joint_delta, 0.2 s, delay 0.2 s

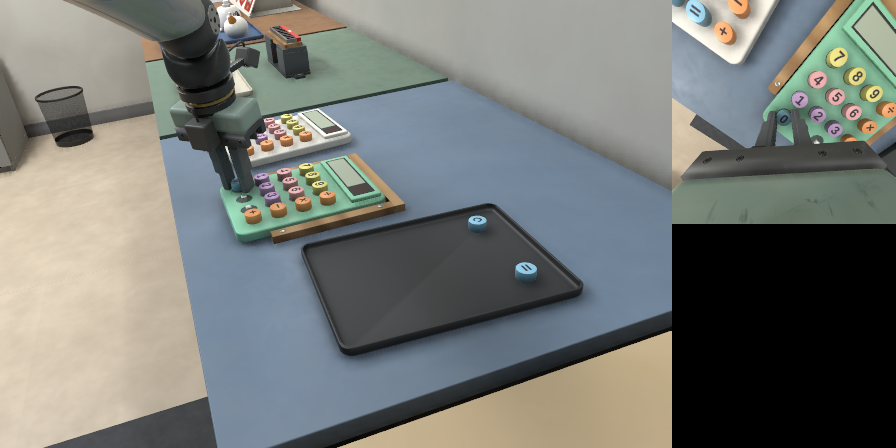R joints -66 70 -6 47 4 54 17, 374 662 30, 11 12 -99, 71 -70 0, 20. Torso joints 517. Camera 312 -73 369, 22 83 -51, 95 -31 -10

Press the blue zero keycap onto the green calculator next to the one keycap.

R500501500498500501500515
